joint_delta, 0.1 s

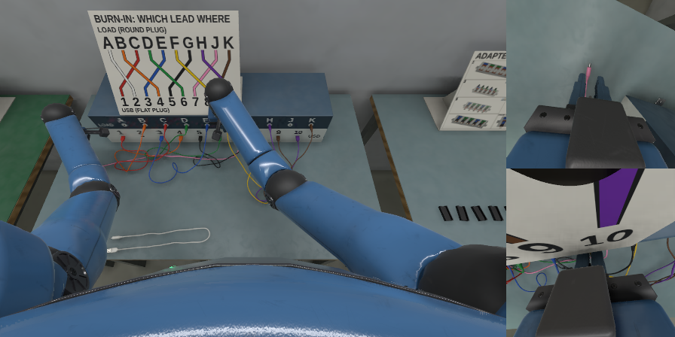R joints -32 40 63 -7 -92 31, 623 93 124, 23 0 -97, 0 -100 0, 9. L joints 36 37 58 -12 -89 63, 530 599 65, -4 22 -97, 99 17 0, 21. Torso joints 696. Base. Head 0 62. Camera 96 0 803, 47 0 -88, 0 -100 0

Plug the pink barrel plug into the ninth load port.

R499498504501495500492 L501496465500538507500 B500500500 E499500
